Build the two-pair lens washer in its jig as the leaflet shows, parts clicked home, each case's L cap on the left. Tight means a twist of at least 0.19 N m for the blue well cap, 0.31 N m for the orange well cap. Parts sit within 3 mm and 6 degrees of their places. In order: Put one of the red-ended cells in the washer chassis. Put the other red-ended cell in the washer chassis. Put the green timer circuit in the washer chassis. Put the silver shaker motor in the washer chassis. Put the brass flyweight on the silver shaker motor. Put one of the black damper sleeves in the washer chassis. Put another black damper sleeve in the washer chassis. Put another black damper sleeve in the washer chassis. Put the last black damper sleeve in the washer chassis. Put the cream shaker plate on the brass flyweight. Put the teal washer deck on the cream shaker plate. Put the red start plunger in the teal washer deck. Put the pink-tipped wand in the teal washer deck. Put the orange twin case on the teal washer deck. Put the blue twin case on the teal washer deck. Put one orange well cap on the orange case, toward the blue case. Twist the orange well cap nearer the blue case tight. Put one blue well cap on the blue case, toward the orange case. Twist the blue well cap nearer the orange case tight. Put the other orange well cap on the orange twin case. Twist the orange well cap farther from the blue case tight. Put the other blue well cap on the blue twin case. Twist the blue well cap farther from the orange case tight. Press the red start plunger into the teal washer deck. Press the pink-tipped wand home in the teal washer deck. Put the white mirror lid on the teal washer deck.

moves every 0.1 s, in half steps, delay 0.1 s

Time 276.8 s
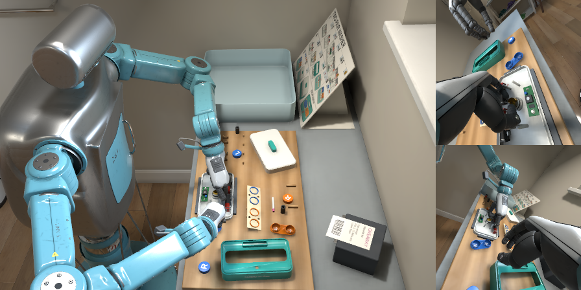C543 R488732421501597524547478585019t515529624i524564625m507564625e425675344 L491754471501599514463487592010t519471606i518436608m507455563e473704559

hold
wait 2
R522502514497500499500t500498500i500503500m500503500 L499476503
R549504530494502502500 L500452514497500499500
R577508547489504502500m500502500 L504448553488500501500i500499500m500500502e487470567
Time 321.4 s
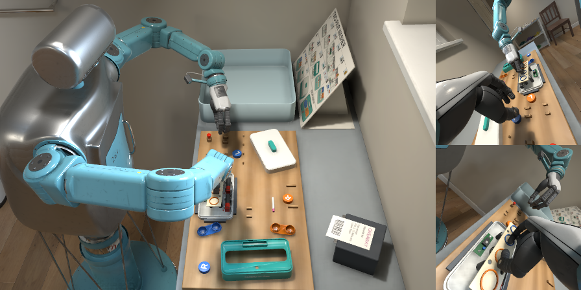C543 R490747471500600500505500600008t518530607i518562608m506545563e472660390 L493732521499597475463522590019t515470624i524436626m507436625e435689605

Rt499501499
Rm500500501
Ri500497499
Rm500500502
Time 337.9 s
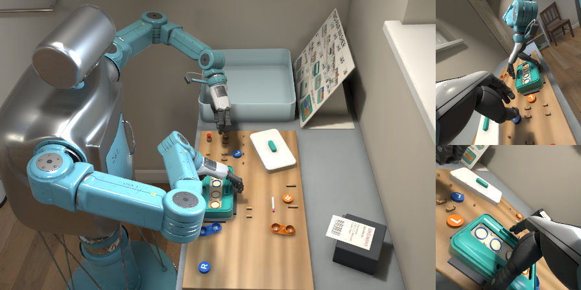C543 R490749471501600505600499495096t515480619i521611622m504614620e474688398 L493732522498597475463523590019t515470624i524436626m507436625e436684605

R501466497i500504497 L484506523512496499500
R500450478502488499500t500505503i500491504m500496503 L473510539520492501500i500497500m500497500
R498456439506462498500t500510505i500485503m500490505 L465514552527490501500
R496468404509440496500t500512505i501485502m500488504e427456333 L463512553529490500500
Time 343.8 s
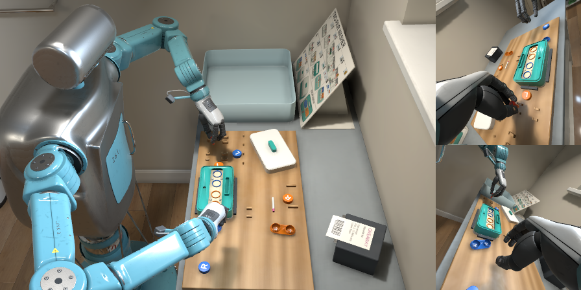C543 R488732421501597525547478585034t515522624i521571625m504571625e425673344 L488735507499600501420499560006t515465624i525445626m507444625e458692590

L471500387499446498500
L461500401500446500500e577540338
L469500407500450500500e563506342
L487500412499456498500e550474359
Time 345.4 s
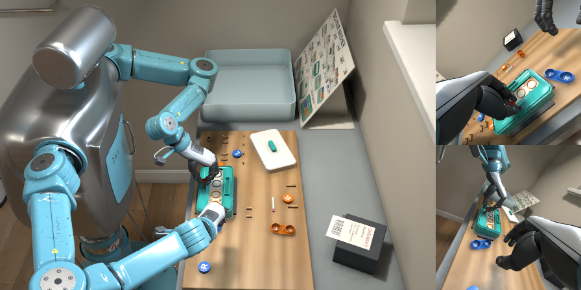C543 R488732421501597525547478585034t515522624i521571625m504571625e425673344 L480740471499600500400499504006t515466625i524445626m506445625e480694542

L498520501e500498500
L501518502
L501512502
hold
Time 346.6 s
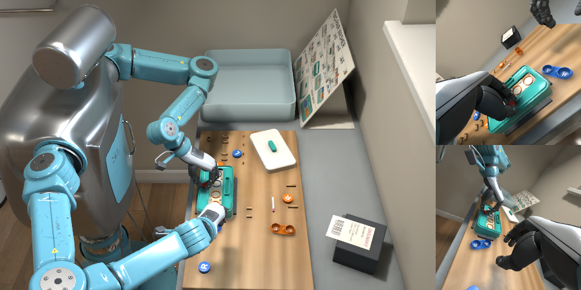C543 R488732421501597525547478585034t515522624i521571625m504571625e425673344 L480744472498600500400498504009t515467624i524442626m506443625e480694542

Lt500506500i500494499m500494500
L500500500500498500500t500508500i500491499m500492500
Lt500507500i500494499m500495500
Lt500502500i500498500
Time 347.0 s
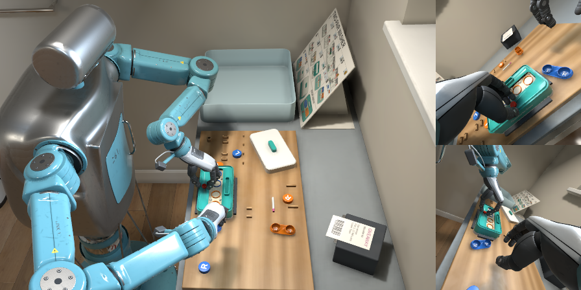C543 R488732421501597525547478585034t515522624i521571625m504571625e425673344 L480744472498600500400498503022t515473624i524436626m506436625e480694542

Lt500497500
Li500501500
hold
hold
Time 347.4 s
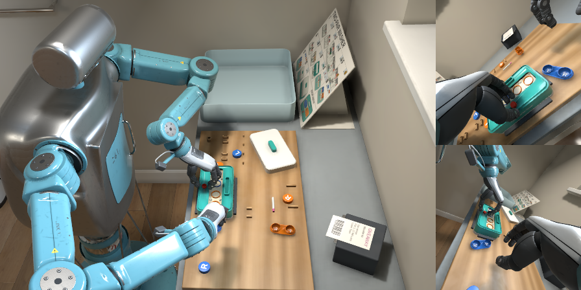C543 R488732421501597525547478585034t515522624i521571625m504571625e425673344 L480744472498600500400498503021t515472624i524435626m506435625e480694542

hold
L500488500
L500476500
L500474500e505478497
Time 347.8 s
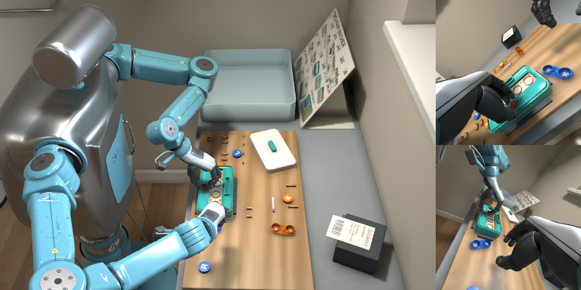C543 R488732421501597525547478585034t515522624i521571625m504571625e425673344 L480742472498600500400498503021t515471624i524435625m506435625e480693542

L499478498e507474496
hold
L500496500
hold
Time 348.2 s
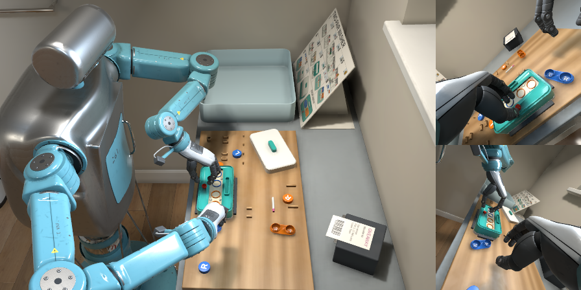C543 R488732421501597525547478585034t515522624i521571625m504571625e425673344 L480739471498600500400498503021t515471624i524435625m506435625e481690541

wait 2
Lt500504501i500494502m500504498
Lt499516503i498481503m499515486
Lt499530501i497468501m499521468
Lt500535498i494467497m500514460
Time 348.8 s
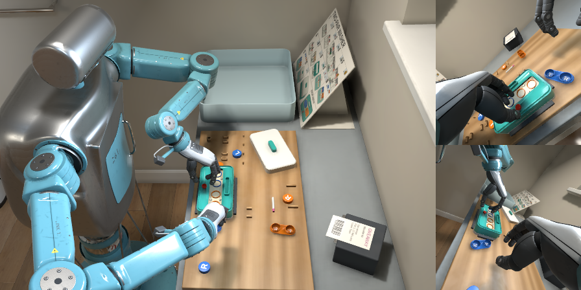C543 R488732421501597525547478585034t515522624i521571625m504571625e425673344 L480739472498600500400498503037t514486627i522416629m505451610e481690541

Lt501526496i494478495m501506465
Li495490497m501500482
Li497495498m500501492
Lm500500497
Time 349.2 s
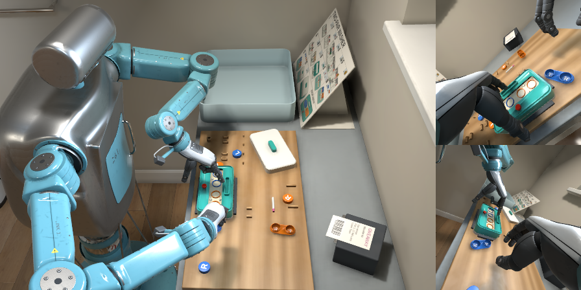C543 R488732421501597525547478585034t515522624i521571625m504571625e425673344 L480739472498600500400498503070t515511623i516395624m506456576e481690541

L504500499t500494501i499503501
L524502496t500488501i500509501
L543504493t500486500i500511501
L557506491t500488496i500512499
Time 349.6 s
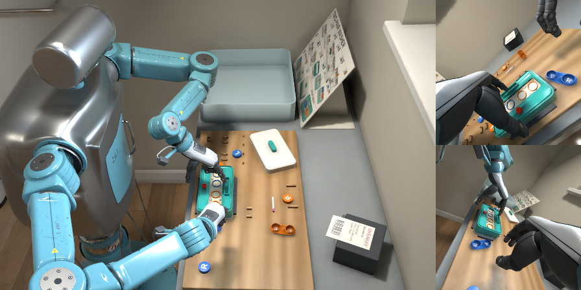C543 R488732421501597525547478585034t515522624i521571625m504571625e425673344 L485739471498600500400498503056t516501624i515404625m506456574e481689542

L564506491501502497500t500489490i500512491
L565506490t500488484i500514484e502488503
L564506491t500490486i500511484e503488501
L563506489t501489491i501510491e502492499
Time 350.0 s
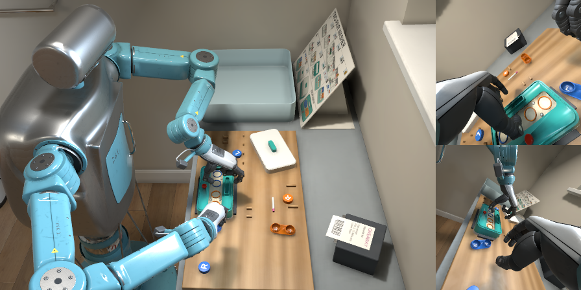C543 R488732421501597525547478585034t515522624i521571625m504571625e425673344 L499741469499600501400499504031t516485610i516421611m506456574e482688543

L564506491t501489496i502510497
L564504491t501490499i501510500
L563506489499502498500t501491500i501511500
L563508489i501505500
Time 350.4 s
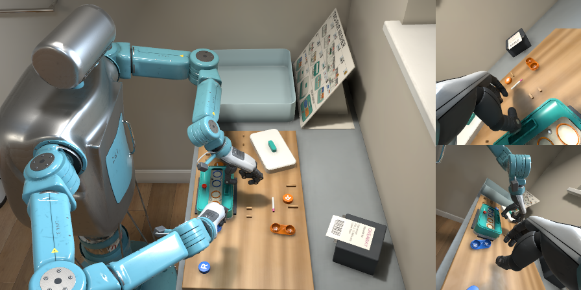C543 R488732421501597525547478585034t515522624i521571625m504571625e425673344 L513742466499600500400499505014t517474607i517433608m506456574e482687541

L564506491i501505500
L565506490t500501500i500501499e503494479
L563506489t499503499i500505498m500500499
L555504492t500500499i500501500m500500501
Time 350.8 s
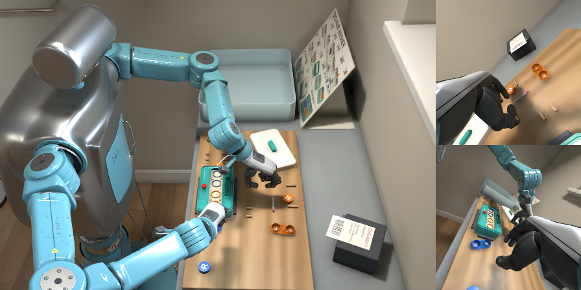C543 R488732421501597525547478585034t515522624i521571625m504571625e425673344 L526743464499600500400499505010t517472607i518437607m506456574e482687536

L543502496501502497500t500500499i500501500m500500501
L524502496t501495499i501503499m500500498
Lt500497500i500499500m500499500
Lt500498500i500502499m500500499
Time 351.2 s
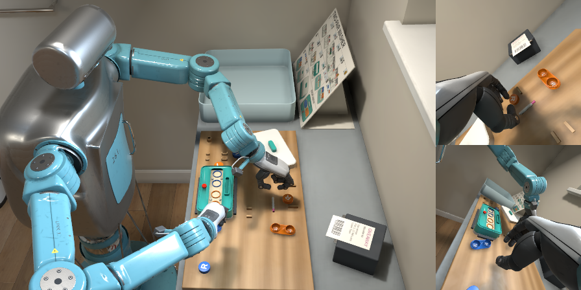C543 R488732421501597525547478585034t515522624i521571625m504571625e425673344 L532744463500600501400500506006t518469606i519440607m506456573e482687534

Lt500499501i499498501m500500501
hold
Lm500500501
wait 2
L499528496500498500500
L497556492498496501500
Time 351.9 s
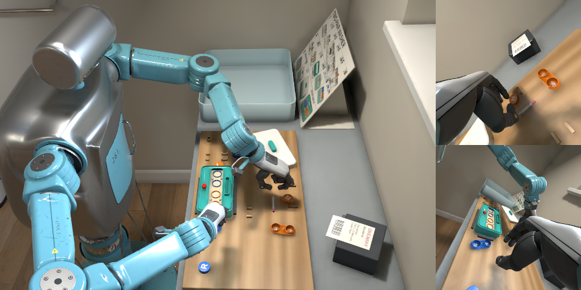C543 R488732421501597525547478585034t515522624i521571625m504571625e425673344 L532744463501600500400501506005t518468606i518438608m506456574e482688533

L496568491
L498562494
L498546497e493518490
L499528498
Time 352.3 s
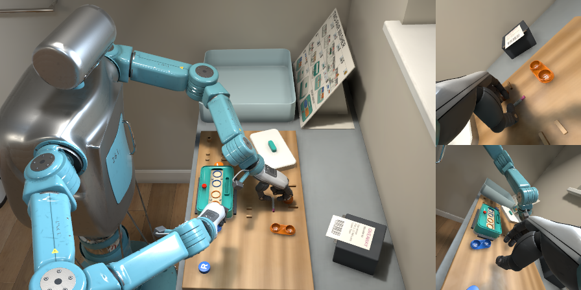C543 R488732421501597525547478585034t515522624i521571625m504571625e425673344 L532758462500600500400500504005t518468606i518438608m506456574e480695530

L500514500
hold
L498504501
Lt500498500i500502501
Lt500495500i501504501
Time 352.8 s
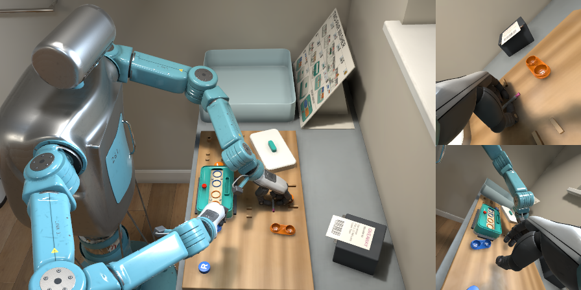C543 R488732421501597525547478585034t515522624i521571625m504571625e425673344 L532760462500600500400500504005t518468606i518438607m506456574e480695530

hold
Li501505500
Li500505500
Li500505500
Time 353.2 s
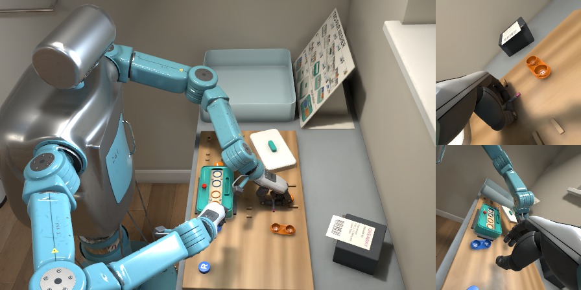C543 R488732421501597525547478585034t515522624i521571625m504571625e425673344 L532760462500600500400500504000t518463606i519442607m506456574e480695530

Lt500499500i500504501
Lt500502500i499500500
Lt500499499i500501499m500500498
Lt500499498i500502498m500500497
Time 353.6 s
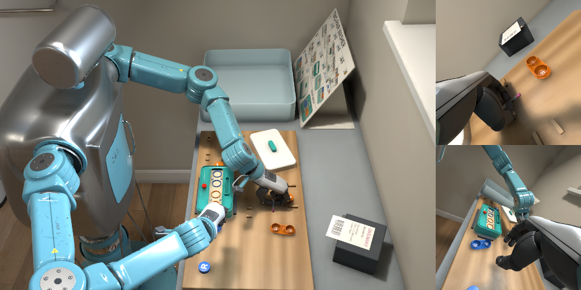C543 R488732421501597525547478585034t515522624i521571625m504571625e425673344 L532760462500600500400500504000t518464607i519445608m506457574e480695530

Lt501497498i501503499m500500497
Lm500500497
Lt500498499m500500497
Lm500500497
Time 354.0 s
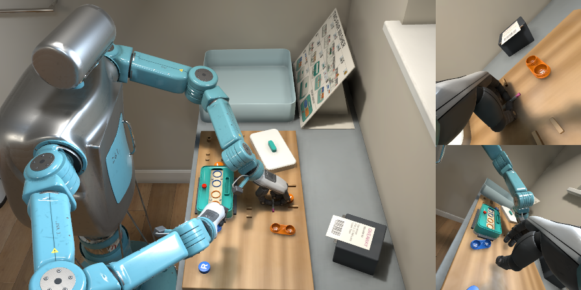C543 R488732421501597525547478585034t515522624i521571625m504571625e425673344 L532760462500600500400500504000t518463605i519446607m506456570e480695530

Lm500500497
Lm500500497
L500496500m500500497
L500484500
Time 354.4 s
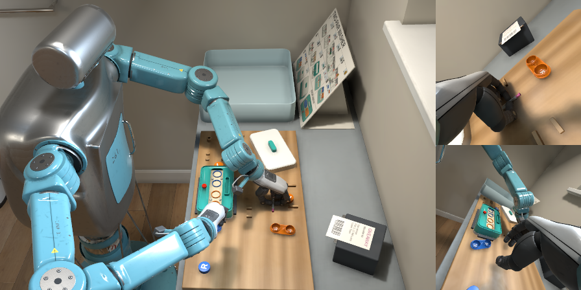C543 R488732421501597525547478585034t515522624i521571625m504571625e425673344 L532760462500600500400500504000t518463605i519446607m506456567e480695530

L500460500i500503499m500499498
L494440502
L471430507
L443430516e509462539
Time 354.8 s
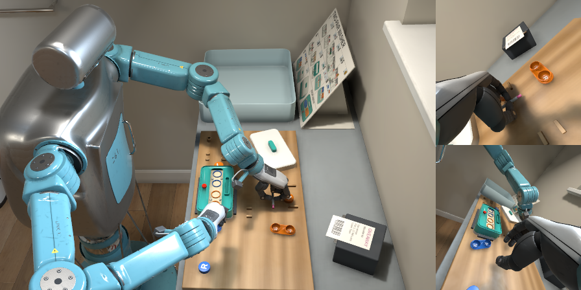C543 R488732421501597525547478585034t515522624i521571625m504571625e425673344 L531750462500600500400500504000t518463605i519446607m506455564e481690533

L416454525e505474547
L397484530e499494546
L393500531e497506538
L402504529e494510528
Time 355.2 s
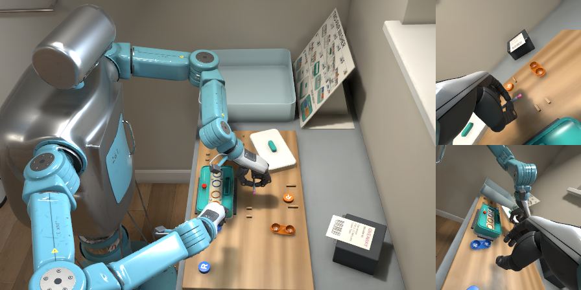C543 R488732421501597525547477585034t515522624i521571625m504571625e425673344 L512742467501600499400501504000t518463605i519446607m506455564e482688543

L427510520e496512515
L455516511
L479512504
L494504502
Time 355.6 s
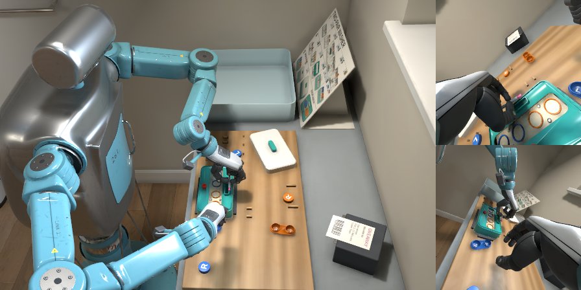C543 R488732421501597525547478585034t515522624i521571625m504571625e425673344 L498744471500600500400500504000t518463605i519446607m506455564e481690545

hold
hold
hold
L498506501500502500500
L497510502
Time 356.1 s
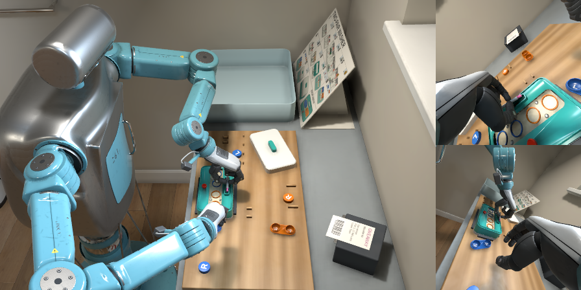C543 R488732421501597525547478585034t515522624i521571625m504571625e425673344 L498745471500600500400500505000t518463605i519446607m506455564e481690546

L497514502500502500500
L498514501t501498500i501503498
hold
hold
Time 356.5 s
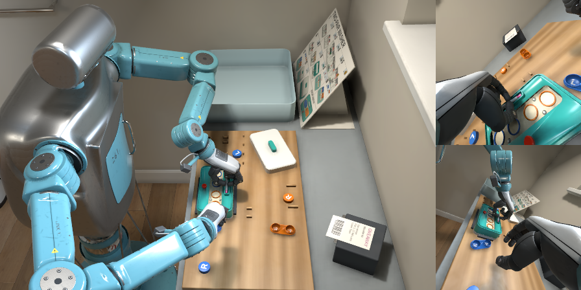C543 R488732421501597525547478585034t515522624i521571625m504571625e425673344 L498747472500600500400500506000t518463606i520446607m506455564e480691546

hold
Lt500499499i500502499
Lt500500499i499500500
Lt500501500i500499500
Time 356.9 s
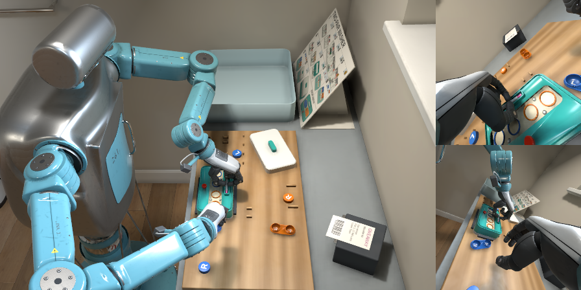C543 R488732421501597525547478585034t515522624i521571625m504571625e425673344 L498747472500600500400500506000t518464606i519446607m506455564e480691546

Lt500502500i500498500
Lt500503500i500497500
L500502500t500504500i500496500
L500502500500498500500t500505501i500495501
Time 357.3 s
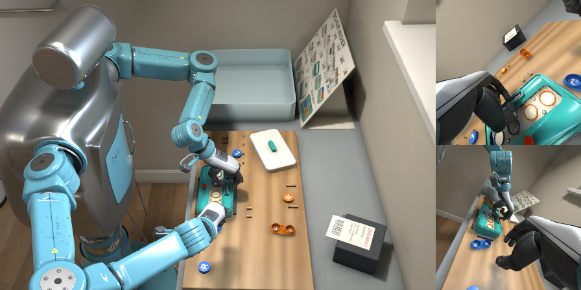C543 R488732421501597525547478585034t515522624i521571625m504571625e425673344 L498747472500600500400500506001t518466605i519444606m506455564e480692546

Li500495501
hold
Lt500499500i499497501
hold
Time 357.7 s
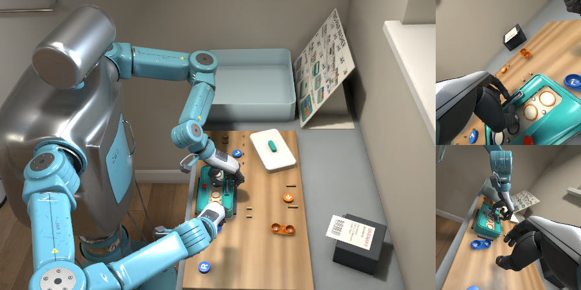C543 R488732421501597525547478585034t515522624i521571625m504571625e425673344 L497747472500600500400500505006t518469606i519440607m506455564e480692546

Rt500497501i500505501m500496498 Li499497501m500500501
Rt500486502i498516502m500483487 Li500499501m500501505
Rt500475501i496527500m501474469 Lm500500506
Rt500471498i495528497m502477460 Li499500500m500500506
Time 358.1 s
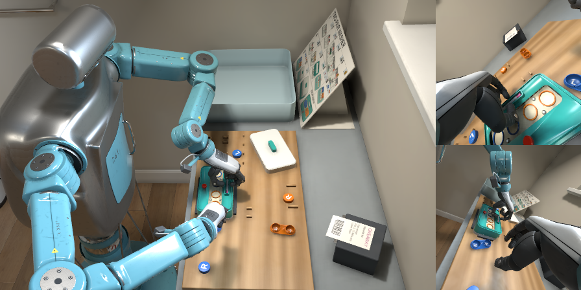C543 R488732421501597525547478585047t515509627i519587628m505554611e425673344 L498748472500600500400500505006t518468606i519438608m506456568e480692546

Rt500479496i496518496m501490468 Lm500500505
Rt500489497m501498480 Lm500501504
Rm500500491 Lm500500502
Rm500500495 Lm500500501
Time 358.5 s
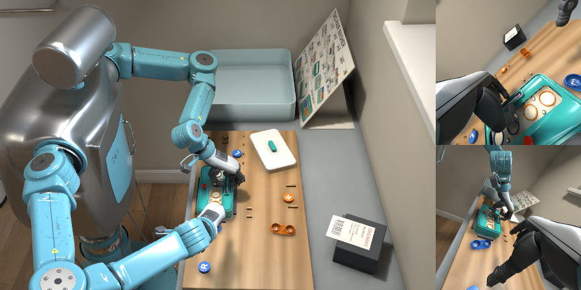C543 R488732421501597525547478585071t515489623i516605624m506543576e425673344 L498748472500600500400500505005t518468606i518438608m506457573e480692546

Rm500500498 Lm500500501
Rt500502501i500498501
R515502504498508501500t500511502i500488502 L500490507500506500500
R534504511496524505500t500516501i500482501 L499474520497514499500
R550508517492538510500t500512501 L498468547493530500500
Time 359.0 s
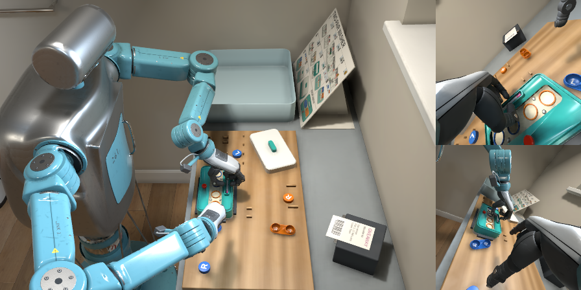C543 R490733421501597524551479583063t515493624i516598626m506543575e428672345 L497746473500600500400500508005t518468606i518438608m506457574e480690549

R559510520491546511500t500508500i499490500 L495472575490546499500e466466636
R566510523489550509500i499489500e564478532 L492476597487560499500e436462663
R570508523489554509500t500501498i500487500e566492538 L488476609484570498500e402460674
R567508520491552508500t500506499i500488500 L488476604485568496500e389460651
